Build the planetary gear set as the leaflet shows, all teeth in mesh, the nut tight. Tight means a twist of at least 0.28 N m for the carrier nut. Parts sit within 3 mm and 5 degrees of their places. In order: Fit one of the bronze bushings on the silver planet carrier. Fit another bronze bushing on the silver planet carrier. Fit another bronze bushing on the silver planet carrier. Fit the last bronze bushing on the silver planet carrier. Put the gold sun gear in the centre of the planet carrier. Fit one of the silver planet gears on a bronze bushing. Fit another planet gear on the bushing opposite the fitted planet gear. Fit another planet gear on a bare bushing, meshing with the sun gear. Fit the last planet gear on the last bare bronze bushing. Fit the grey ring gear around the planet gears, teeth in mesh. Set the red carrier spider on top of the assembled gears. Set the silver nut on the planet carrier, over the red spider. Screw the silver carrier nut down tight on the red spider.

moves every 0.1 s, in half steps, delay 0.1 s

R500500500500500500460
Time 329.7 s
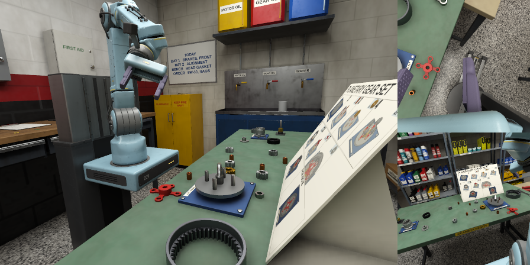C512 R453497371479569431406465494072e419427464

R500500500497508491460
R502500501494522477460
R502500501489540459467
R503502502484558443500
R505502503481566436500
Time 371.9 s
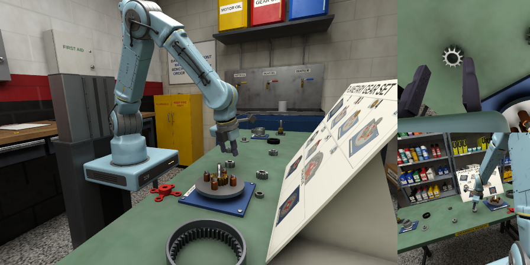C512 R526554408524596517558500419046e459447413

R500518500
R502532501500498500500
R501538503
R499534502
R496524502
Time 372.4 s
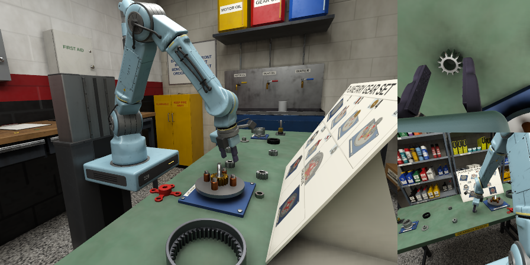C512 R526561408523596517559500419046e463451410

hold
R500502500
hold
R500500500500500500460
R500500500500500500460
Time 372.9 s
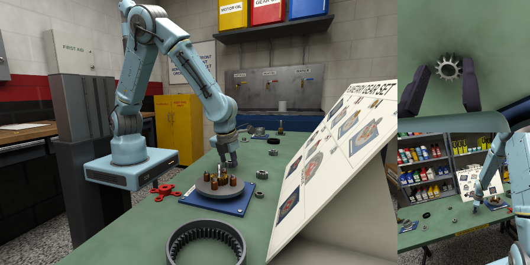C512 R526563408523596517559500419045e464451409

R500500500500500500460
R500500500500500500466
hold
hold
hold
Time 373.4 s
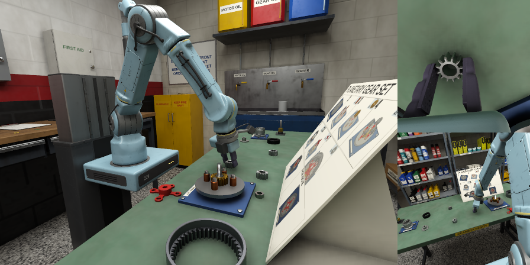C512 R526563408523596517559500419033e464451409

hold
R500488500
R500474500e483488503
R500448500
R499426497
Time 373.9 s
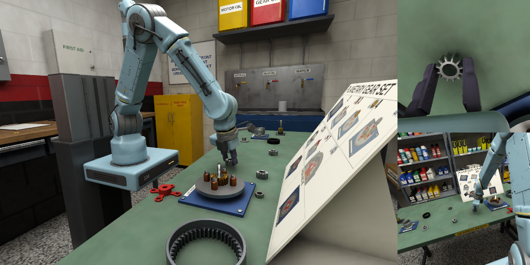C512 R526559408523596517559500419033e460448411

R498410496
R496414488500498500500
R488434460500496500500
R479460432501494498500
R472480413501492498500e471510461
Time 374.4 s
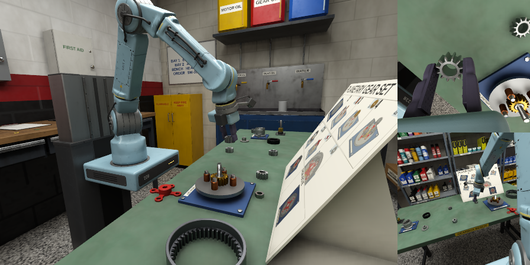C512 R524539402523596517560500420033e450441415

R468488405500490500500e474518453
R467492402500490500500e478520454
R466494404500492500500e482522456
R467494402500492500500e483524454
R467494402500490500500e486528454
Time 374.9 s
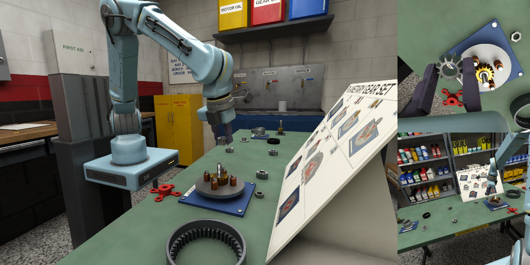C512 R515535376522595520567500426033e444447402

R469502408499490502500e488532453
R474516421499494502500
R485538448500496500500
R492552473
R497544491
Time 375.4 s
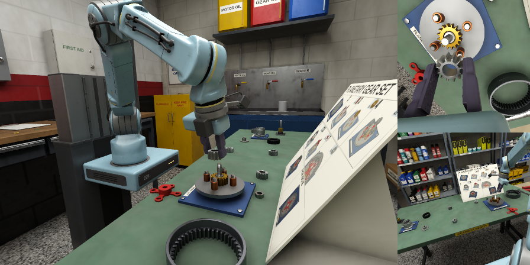C512 R509541356520596521572500431033e443456391

R498532499
R499516502
hold
hold
hold
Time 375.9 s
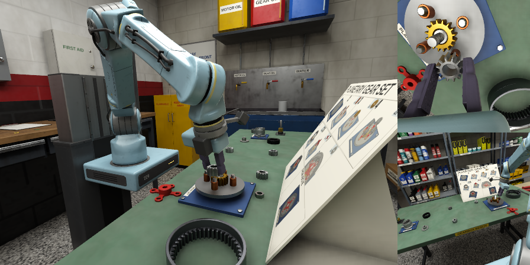C512 R508546355520596521572500431033e444458390

hold
R500510500
R502518501500498500500
R502522501
R499522502
R497524501
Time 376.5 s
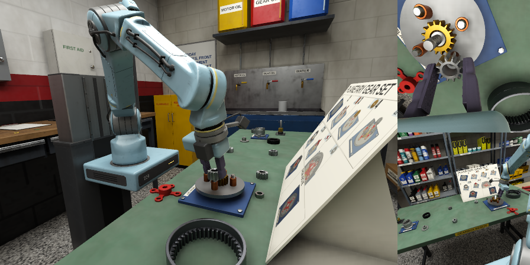C512 R509550355520596521573500432033e444459388

R500526500
R500524500
R500518500
R500510500
hold
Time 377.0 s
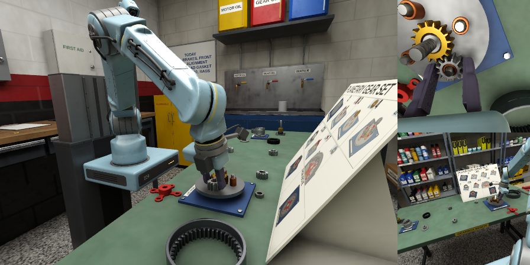C512 R508556356520596521573500431033e446462386

hold
R500504500498500499510
R500504500498500499505
hold
hold
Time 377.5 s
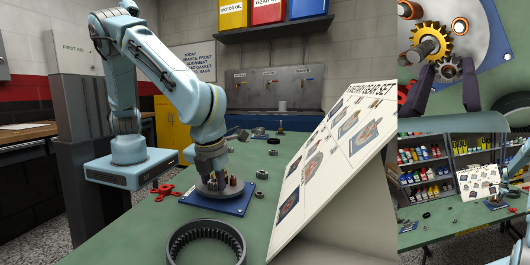C512 R508556355520596521573500431038e446462386

hold
hold
R501488498
R502472497e492492504
R501446498e488482514
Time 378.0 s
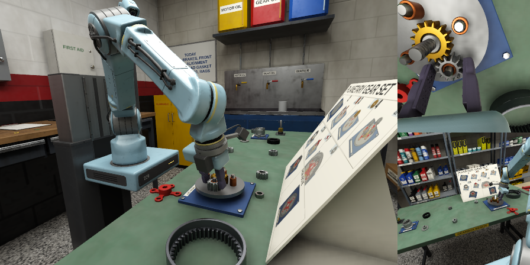C512 R509553355520596521573500431038e445461387

R501428506500500500508
R508432530
R514450553500502500500
R522474578
R525492595502502501500
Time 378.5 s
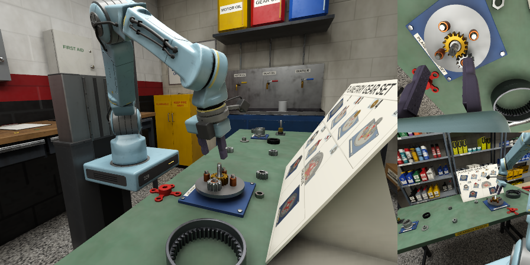C512 R511539366520596520572499431046e444451398

R527500601502504501500e509470543
R526500603e509472543
R526500603500502500500e512474547
R526500603500502500500
R526500603500504500500
